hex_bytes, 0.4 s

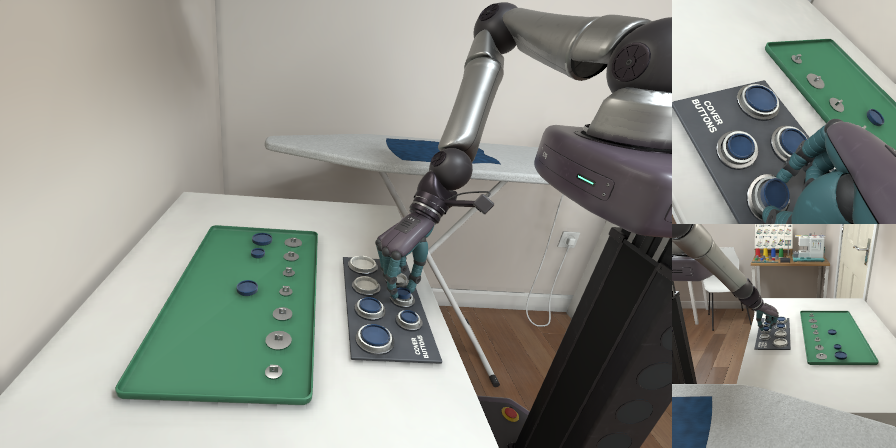R 156 401 571, 8 99 -13, -85 0 -53, 14, tips 15 26 124, 15 65 126, 7 45 62, -10 42 56, -22 41 51. Camera 433, 4 44 90, 100 -8 0

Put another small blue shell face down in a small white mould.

81181079C80579E81AD257FB75E81C7EF8A881F800800800800800800800800800
